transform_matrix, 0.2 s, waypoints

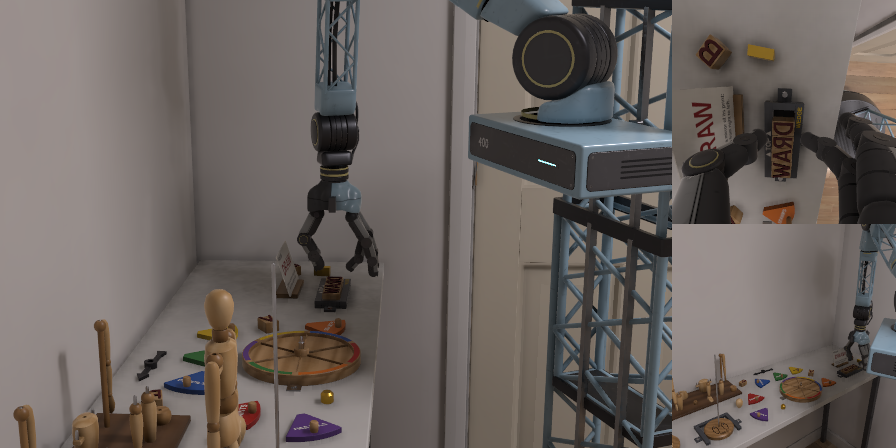R 306 -460 68, 0 0 -100, -92 40 0, 44, tips 0 -35 176, 30 82 181, 0 33 178, -30 82 181. Camera 947 1395 647, -32 -92 -25, -94 33 -1
matrix: -0.401 -0.916 -0.001 0.306 -0.916 0.401 -0.004 -0.460 0.004 -0.001 -1.000 0.068; gripper: 0.044; thumb: 0.000 -0.035 0.176; index: 0.030 0.082 0.181; middle: 0.000 0.033 0.178; ring: -0.030 0.082 0.181

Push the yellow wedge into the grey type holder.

matrix: -0.401 -0.916 -0.001 0.305 -0.916 0.401 -0.004 -0.460 0.004 -0.001 -1.000 0.069; thumb: 0.000 -0.034 0.176; index: 0.030 0.068 0.185; ring: -0.030 0.068 0.185
